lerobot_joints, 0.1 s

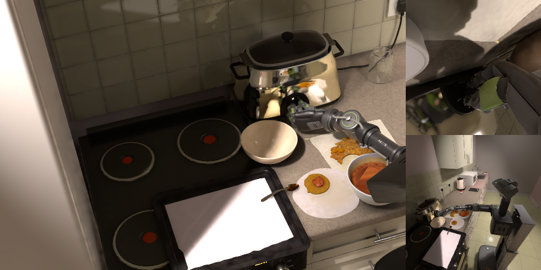R joints 75 23 108 34 131 19 4, 799 -143 54, 99 -12 4, 12 87 -47, 11, tips 16 36 113, 25 66 113, 5 59 113, -13 48 55, -26 46 51. Torso joints 738. Camera -519 627 1375, 69 -24 -68, -40 -92 -7
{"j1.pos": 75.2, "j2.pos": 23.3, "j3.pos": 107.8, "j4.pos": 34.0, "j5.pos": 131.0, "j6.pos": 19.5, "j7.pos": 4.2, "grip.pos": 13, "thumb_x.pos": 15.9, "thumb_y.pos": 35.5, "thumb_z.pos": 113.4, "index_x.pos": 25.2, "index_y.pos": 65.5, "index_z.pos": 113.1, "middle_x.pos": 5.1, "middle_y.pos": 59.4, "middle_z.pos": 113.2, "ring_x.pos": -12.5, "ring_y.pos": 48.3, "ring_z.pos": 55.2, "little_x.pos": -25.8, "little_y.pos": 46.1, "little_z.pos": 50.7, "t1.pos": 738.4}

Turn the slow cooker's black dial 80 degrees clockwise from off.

{"j1.pos": 75.1, "j2.pos": 25.6, "j3.pos": 106.0, "j4.pos": 37.5, "j5.pos": 130.4, "j6.pos": 17.9, "j7.pos": 7.0, "grip.pos": 15, "thumb_x.pos": 17.0, "thumb_y.pos": 33.5, "thumb_z.pos": 113.4, "index_x.pos": 24.1, "index_y.pos": 67.0, "index_z.pos": 113.0, "middle_x.pos": 5.1, "middle_y.pos": 61.4, "middle_z.pos": 113.2, "ring_x.pos": -12.6, "ring_y.pos": 48.5, "ring_z.pos": 54.9, "little_x.pos": -25.5, "little_y.pos": 45.3, "little_z.pos": 51.5, "t1.pos": 738.3}
